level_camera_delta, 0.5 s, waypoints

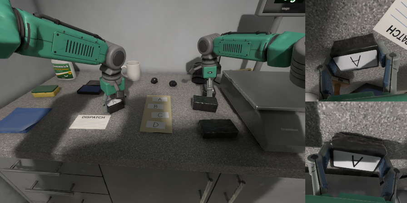R 270 334 600, 17 98 -4, 22 0 97, 83. L -157 332 474, -12 98 13, -75 0 -67, 68. Base. Head -12 33. Camera 506, 0 55 84, 100 0 0

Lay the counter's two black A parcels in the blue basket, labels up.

R500443499500500500491 L499445499500500500490
